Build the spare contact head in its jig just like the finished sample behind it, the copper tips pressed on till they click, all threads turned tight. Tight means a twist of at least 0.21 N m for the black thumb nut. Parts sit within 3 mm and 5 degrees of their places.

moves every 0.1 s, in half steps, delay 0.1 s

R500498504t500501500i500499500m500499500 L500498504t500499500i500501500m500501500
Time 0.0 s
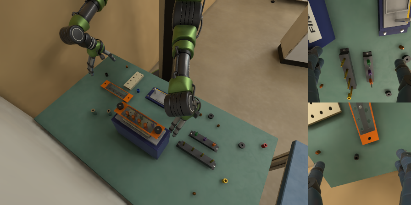C558 R424658409500600500425500433126t500425646i512574647m488574647e439579476 L528658324500600500575500567126t500575645i512426647m488426647e526584396

R500498500496496500500t500509500i500491500m500491500 L509498509498502500500t500491500i500509500m500509500
R499498494488488499500t500512500i500488500m500488500 L520500514496504502500t500488500i500512500m500512500
R499498488480478500500t500511500i500489500m500489500 L523500525493514505500t500489500i500511500m500511500
R498496482472468501500t500510499i500490499m500490499 L516496536491526509500t500489500i500511500m500511500
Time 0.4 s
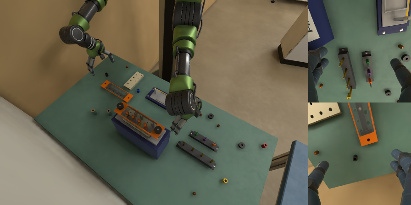C558 R424658408500600497428498431111t500435646i512563647m488563647e439579477 L530659325499600499576501565112t500565646i512436647m488436647e527585398

R499492478466458500500t500511500i500489500m500489500 L489490545490540513500t500489500i500511500m500511500
R499488476460452501500t500511500i500489500m500489500 L458480552490552515500t500489500i500511500m500511500
R500486480460448501500t500512500i500488500m500488500 L430474552492562515500t500489500i500511500m500511500
R502482484459444503500t500511500i500489500m500489500 L410470550494566515500t500489500i500511500m500511500
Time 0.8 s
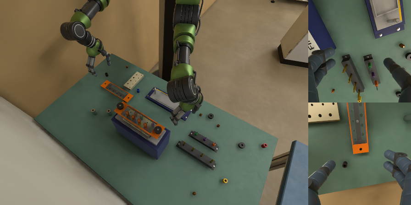C558 R423657403503597477446483418086t500448646i512551647m488551647e440583481 L527657331491599495588510546086t500552646i512449647m488449647e528593410

R505476489463442506500t500503500i500498500m500498500 L400466549496568514500t500498500i500502500m500502500
R509474495465442506500t500512499i500491500m500491500 L396466550498568514500t500489499i500509499m500509499
R512470501467442508500t500503500i500498500m500498500 L395464554499568512500t500499500i500501500m500501500
R513468508469440508500t500512499i500490499m500490499 L397464557499568512500t500489498i500509499m500509499
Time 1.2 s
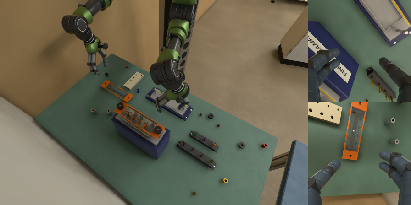C558 R424654401511591460476463410065t500459645i512542647m488542647e443589488 L510652339482598498598518509067t500542646i512458647m488458647e526598422

R512466516471438511500t500498500i500501500m500501500 L400462561499570510500t500501500i500501500m500501500
R512466521472438513500t500497500i500501500m500501500 L406462568499570510500
R513466528474438515500 L411460570499570508500i500498500m500498500
R514464534478438516500 L417460573499570506500i500498500m500498500
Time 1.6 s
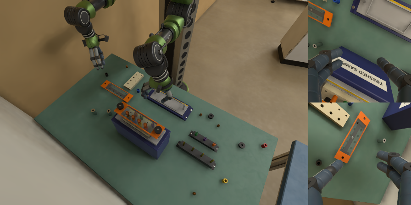C558 R427648402522584451510448415063t500460645i512540647m488540647e445593496 L494646350477597506593523470064t500541645i512460646m488460646e524600429

R514464540480438518500i500501500m500501500 L425460576497570506500
R513462546482436520500 L431460577496570504500
R512464554485436522500 L438458579496570504500
R509462559487436523500 L442456580494570501500
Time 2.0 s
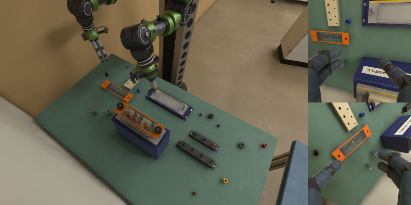C558 R429642409531581451544442431065t500458645i512541647m488541647e448597504 L481640362479597513573524436066t500542646i512459646m488459646e524602437

R507462565491438525500 L448456583494568501500
R504462571493438525500 L454456583492568501500
R501462577495438528500 L460456582492568499500
R499462580499438530500 L467454581490568499500
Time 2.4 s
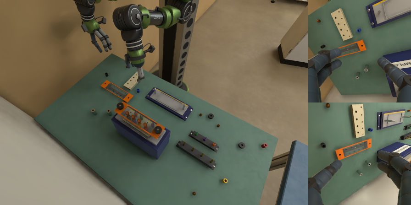C558 R430635421536584460575448459065t500458645i512541647m488541647e452601515 L472632377486598516538520410066t500542646i512459646m488459646e526603445

R494460586500438532500 L471452579488568497500
R492460590504440533500 L477452578488568497500
R487456593506442535500 L481450576486568496500
R485454597510442535500 L485450575484568498500
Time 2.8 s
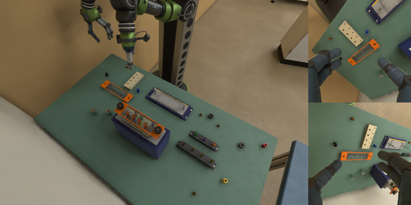C558 R429630433532590471591462485065t500458645i512541647m488541647e455602522 L468625388493599514505514401066t500542646i512459646m488459646e529603449

R480452600512444538500 L488450569484566498500
R478448602516446538500 L493454564484560498500
R474446602516450538500 L496458554484552498500
R474446600518452536500 L499464544486544498500
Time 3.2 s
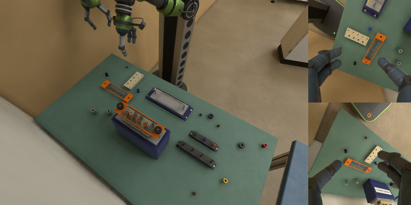C558 R425621452517598488597485517065t500458645i512541647m488541647e459604534 L466616400499600504466504406066t500542646i512459646m488459646e535604455

R476450588518460532500 L500472532490532499500
R480458572515468528500
R484470549512480519500
R493484527
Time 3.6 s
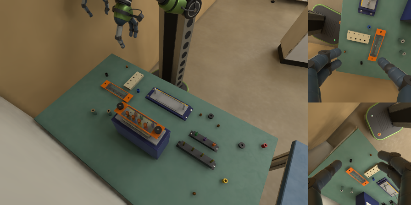C558 R421614464503600498594498534065t500458645i512541647m488541647e461604539 L466613404500600500453500412066t500542646i512459646m488459646e537604456

R499492512504496504500
hold
hold
hold
hold
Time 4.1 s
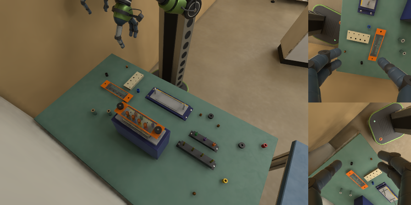C558 R420613466500600500593500537065t500458645i512541647m488541647e462604541 L466613404500600500453500412066t500542646i512459646m488459646e537604456

hold
R502500502 L502498502
R502500504 L504498504
hold
R504498504
R504498502
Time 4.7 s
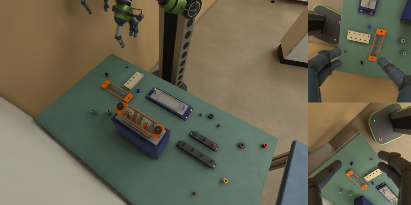C558 R420613467500600500593500537065t500458645i512541647m488541647e462604541 L466613404500600500453500412066t500542646i512459646m488459646e537604456

hold
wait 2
R502508502e500510500 L500508500e498510500
R502522502e500524500 L502522502e498524500
R502540502e500540500 L502540502e500540500
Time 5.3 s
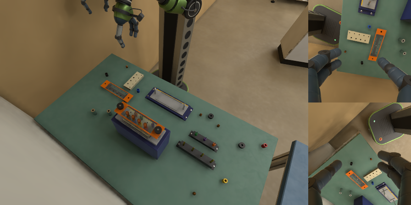C558 R421613467500600500593500537065t500458645i512541647m488541647e462605541 L466613404500600500453500412066t500542646i512459646m488459646e537605456

R502556502e502550504 L502556502e504550502
R502566502e503554508 L502566502e506554503
R502562502e501556506 L502562502e504556502
R502558502e502556502 L502558502e502556502
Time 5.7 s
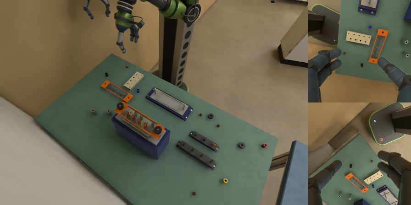C558 R421621467500600500593500537065t500458645i512541647m488541647e462611542 L466621404500600500453500412066t500542646i512459646m488459646e538611456

R502556502e500556500 L502556502e500556500
R502554502e500556500 L502554502e500556500
R502554502e500556500 L502554502e500556500
R502554500e500556500 L502554502e500556500
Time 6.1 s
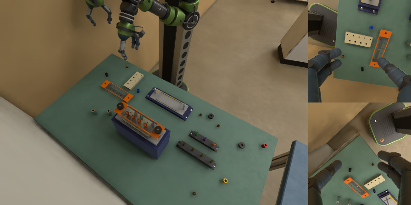C558 R421631467500600500593500537065t500458645i512541647m488541647e462620542 L466631404500600500453500412066t500542646i512459646m488459646e538620457

R502548500e498556496 L502548502e496556498
R502536502e497550492 L502536502e493550495
R502518502
hold
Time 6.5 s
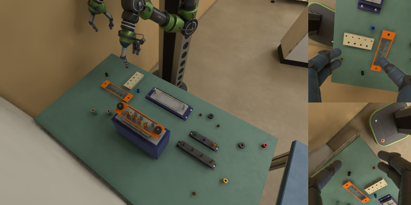C558 R421639467500600500593500537065t500458645i512541647m488541647e462629542 L466639404500600500453500412066t500542646i512459646m488459646e538629456

hold
hold
B500501501
B501508504
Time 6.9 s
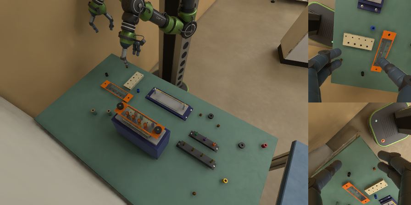C558 R421640467500600500593500537065t500458645i512541647m488541647e462631541 L466640404500600500453500412066t500542646i512459646m488459646e537631456

B502518509
L505500494500500500500 B502529514
L509502491 B503539519
R509498493 B504549524
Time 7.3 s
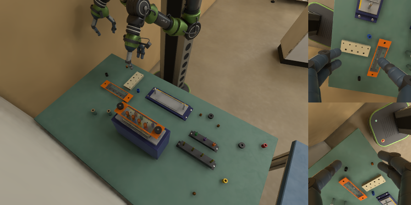C558 R427640457501600500592500540065t500458645i512541647m488541647e465631534 L475640396500600500456500410066t500542646i512459646m488459646e543631451

B504555527
B503559529
B504561531
B504561531
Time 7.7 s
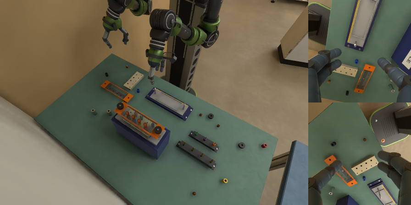C558 R448640430500600500588500548065t500458645i512541647m488541647e478631512 L501641373500600500464500407066t500542646i512459646m488459646e562631435

B504558529
B503554527
B503548524
B503540520
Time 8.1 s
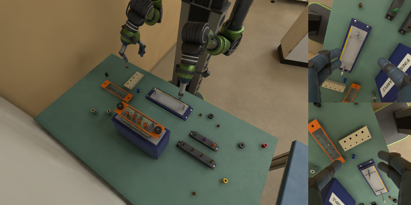C558 R474640402500600500583500556065t500458645i512541647m488541647e498631485 L532641351500600500473500404066t500542646i512459646m488459646e590631417

B503530515
B502519510
B501508505
hold
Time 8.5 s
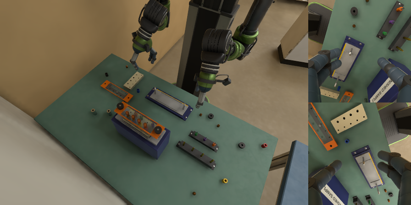C558 R483640394500600500581500559065t500458645i512541647m488541647e504631477 L543641344500600500476500403066t500542646i512459646m488459646e598631412

hold
hold
hold
hold
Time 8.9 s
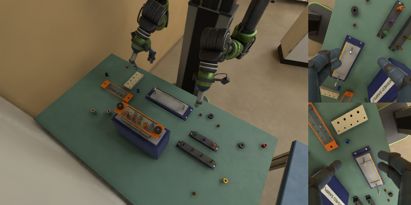C558 R482640395500600500581500559065t500458645i512541647m488541647e504631477 L542640345500600500476500403066t500542646i512459646m488459646e598631412

R500486502500508500500 L500488486t500492500i500508500m500508500
R493478507500518500500 L489482473502500498500t500488500i500512500m500512500
R484490514500530500500 L478496447t500488500i500512500m500512500
R478512518500538500500 L469522424504500496500t500488500i500512500m500512500
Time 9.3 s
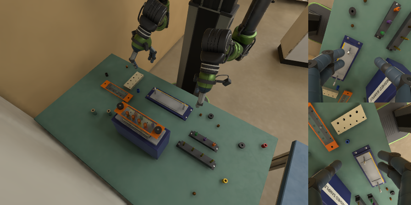C558 R482638395500600500584500554065t500458645i512541647m488541647e504631475 L541639342500600501476501403050t500534646i512467646m488467646e596631410

R474534519500544500500 L465548405505502494500t500488500i500512500m500512500
R474546517500546502500 L463562399505502494500t500488500i500512500m500512500
R476554517500546502500 L463572399505500494500t500497499i500502500m500502500
R478556520500546502500 L463576399502500496500t500489496i500508498m500508498
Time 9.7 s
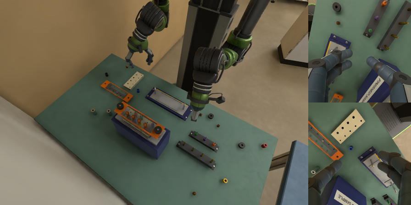C558 R477644397500600500595500532065t500458645i512541647m488541647e504631476 L535647326504600504475505403023t500520646i512480647m488480647e588631401

R475558521500548500500 L465580403502500496500t500498500i500502500m500502500
R476558519500548500500 L466582412502502496500t500491497i500507498m500507498
R476558519500548500500 L474576433t500501502i500501501m500501501
R476558519500548502500 L481564454500500498500t500497499i500504499m500504499
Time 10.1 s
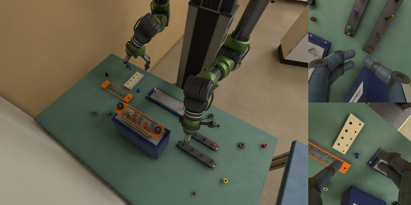C558 R473655400500600500600500501065t500458645i512541647m488541647e505631480 L529661309507600507475509404011t500513643i512485645m488485645e579628389

R476558519500548502500 L491542477t500490496i500509497m500509497
R476558519500546500500 L497522492t500499500i500501500m500501500
R476558519500546500500 Lt500505503i500497502m500497502
R476558519500546500500
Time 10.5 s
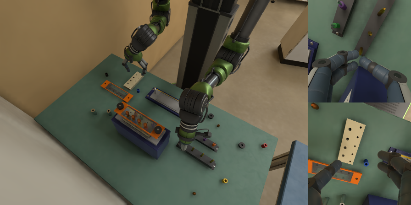C558 R469663403500600500597500478065t500458645i512541647m488541647e506631480 L527667306507599507476509403003t500509643i512489645m488489645e578627387

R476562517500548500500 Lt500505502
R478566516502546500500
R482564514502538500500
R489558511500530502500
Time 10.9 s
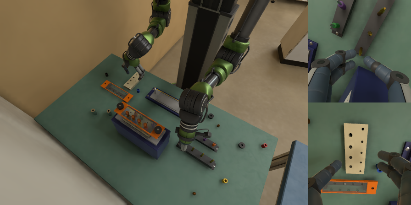C558 R465674405500600500588500453065t500458645i512541647m488541647e506631479 L527667306507600507476508403014t500516646i512485647m488485647e578627387

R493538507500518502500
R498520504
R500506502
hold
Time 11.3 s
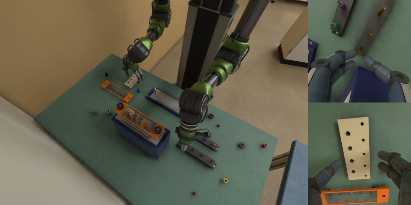C558 R464680406500600500583501444065t500458645i512541647m488541647e506631478 L527667306507600507476508403014t500516646i512485647m488485647e578627387

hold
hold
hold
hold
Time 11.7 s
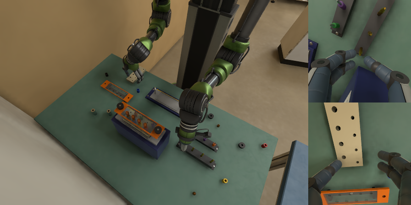C558 R464680406500600500583501444065t500458645i512541647m488541647e506631478 L527667306507600507476508403014t500516646i512485647m488485647e578627387

R503484510
R505472523
R511476546500502500500
R515490566
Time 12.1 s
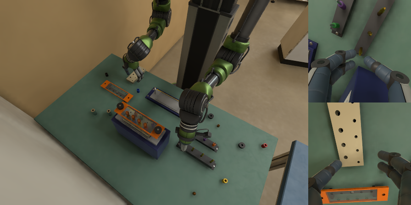C558 R464678408499600500583501444065t500458645i512541647m488541647e506631479 L527667306507600507476508403014t500516646i512485647m488485647e578627387

R515510564
R512522550
R507520529
hold
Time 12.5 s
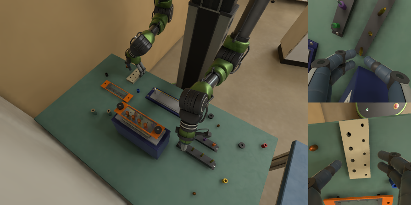C558 R466679418500600500582500443065t500458645i512541647m488541647e509630488 L527667306507600507476508403014t500516646i512485647m488485647e578627387

hold
R502502502
hold
hold
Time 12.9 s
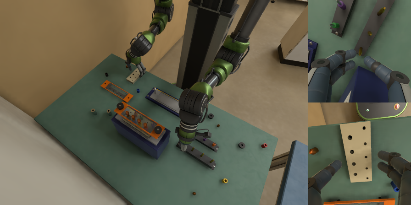C558 R467681418500600500582501443065t500458645i512541647m488541647e510629490 L527667306507600507476508403014t500516646i512485647m488485647e578627387

R502500504498500498500 L502498502
R501504506
R501512506
R502518504
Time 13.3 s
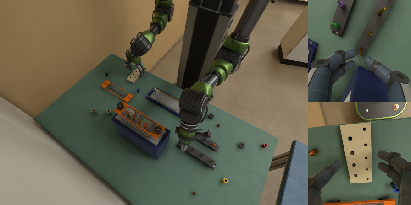C558 R467681419501600500582499443065t500458645i512541647m488541647e510629490 L527667306507600507476508403014t500516646i512485647m488485647e578627387

R502522502
R500524502
hold
hold
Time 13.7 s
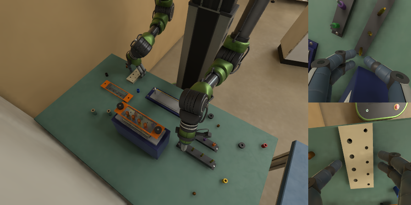C558 R467685419501600500582499443065t500458645i512541647m488541647e511629490 L527667306507600507476508403014t500516646i512485647m488485647e578627387

R502502502
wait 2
R502502500t500505500i500495500m500495500
R500502500500500502500
Rt500505500i500495500m500495500
